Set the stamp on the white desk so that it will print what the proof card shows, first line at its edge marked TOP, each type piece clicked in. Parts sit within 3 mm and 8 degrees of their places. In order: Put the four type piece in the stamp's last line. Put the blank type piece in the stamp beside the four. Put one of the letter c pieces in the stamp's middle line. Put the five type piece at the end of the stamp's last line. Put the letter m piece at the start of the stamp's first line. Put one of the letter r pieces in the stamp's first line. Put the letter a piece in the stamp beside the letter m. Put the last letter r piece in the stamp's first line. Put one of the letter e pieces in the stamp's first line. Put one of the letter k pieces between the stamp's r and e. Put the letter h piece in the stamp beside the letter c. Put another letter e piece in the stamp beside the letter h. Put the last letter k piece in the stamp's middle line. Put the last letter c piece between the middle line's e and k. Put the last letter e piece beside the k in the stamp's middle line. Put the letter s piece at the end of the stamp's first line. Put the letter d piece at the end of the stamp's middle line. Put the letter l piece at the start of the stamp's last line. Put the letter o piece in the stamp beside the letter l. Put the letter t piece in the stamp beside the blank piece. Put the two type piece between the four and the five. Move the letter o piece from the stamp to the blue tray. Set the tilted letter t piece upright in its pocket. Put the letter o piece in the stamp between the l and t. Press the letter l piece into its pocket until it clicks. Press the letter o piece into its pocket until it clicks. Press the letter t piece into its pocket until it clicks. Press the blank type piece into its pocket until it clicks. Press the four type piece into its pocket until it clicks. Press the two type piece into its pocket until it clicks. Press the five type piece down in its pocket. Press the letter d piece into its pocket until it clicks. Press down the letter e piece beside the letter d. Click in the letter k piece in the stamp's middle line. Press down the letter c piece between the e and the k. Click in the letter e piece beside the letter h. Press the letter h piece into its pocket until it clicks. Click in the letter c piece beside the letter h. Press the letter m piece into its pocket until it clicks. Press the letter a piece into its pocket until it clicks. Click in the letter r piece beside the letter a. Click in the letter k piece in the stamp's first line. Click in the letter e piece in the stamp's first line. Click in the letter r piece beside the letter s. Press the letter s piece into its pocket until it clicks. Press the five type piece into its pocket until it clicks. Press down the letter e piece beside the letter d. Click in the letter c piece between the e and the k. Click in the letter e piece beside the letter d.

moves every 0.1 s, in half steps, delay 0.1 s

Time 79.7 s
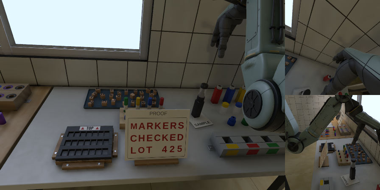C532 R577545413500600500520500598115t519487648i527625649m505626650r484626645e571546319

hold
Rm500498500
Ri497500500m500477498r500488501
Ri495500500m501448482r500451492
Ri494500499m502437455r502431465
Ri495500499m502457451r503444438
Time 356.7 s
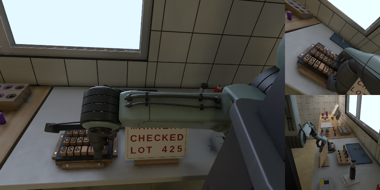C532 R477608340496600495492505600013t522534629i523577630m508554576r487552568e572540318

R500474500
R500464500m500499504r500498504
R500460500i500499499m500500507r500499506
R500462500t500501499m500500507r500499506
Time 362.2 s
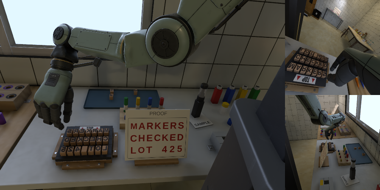C532 R445598356500600500478500402003t520541648i521572650m508552590r486548579e520524345

R500500500
hold
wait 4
R507498498t499502500i500497500
R515496492t500504500i501496500
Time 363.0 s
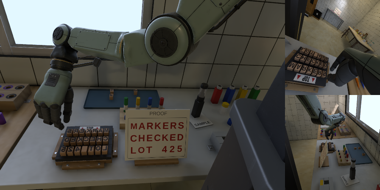C532 R445598356500600500479500402003t520541648i521572650m508552590r486548579e520524345

R529500485i501495500
R540504482t500503500i500495500
R554508475t500503500i500495500
R561510471t500503500i501495500
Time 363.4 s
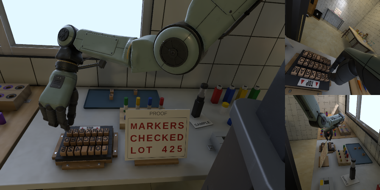C532 R450598354500600500479500402000t520544648i522568650m508552590r486548579e526528342

R567512469t500503500
R569512467t499503501i500498500
R567512469t500502500
R563510471t501504498i501494498m500500499
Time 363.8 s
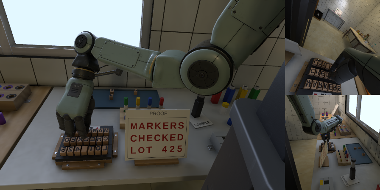C532 R465600347500600500479500402000t520547649i522564651m508552590r486548579e541535334

R555506474t500503499i500497499m500500498r500500498
R543504479t500505499i500497499m500500497
R530502487t500505499i500499500
R519502490t500504499i500501500m500500499
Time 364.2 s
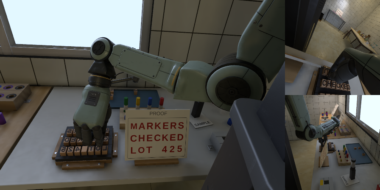C532 R478602341500600500479500402000t519546649i523561650m508552588r486548578e552538327

R510506495t500504499i500499500m500500501
R504510498t501505498i501496498m500500499r500500499
R500516500i501495499m500500497r500501497
R498522499
